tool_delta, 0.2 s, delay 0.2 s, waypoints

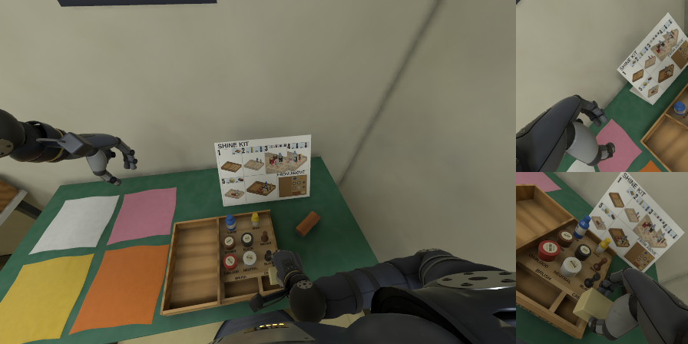R 67 646 146, 0 100 -1, -17 1 99, 40, tips 15 17 124, 24 72 125, 7 72 125, -10 43 56, -22 42 51. L -331 338 297, 0 100 0, -13 0 -99, 36, tips 15 -21 125, 24 -72 125, 6 -72 126, -10 -40 66, -21 -39 59. Base. Head -12 49. Camera 760, 0 75 66, 100 0 0

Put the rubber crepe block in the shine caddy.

R523495526500500498486t501510498i500495499m500496498r500500500l500500500 L500500500500500501501t499501500r500500500l500500500 B500500499 E498499
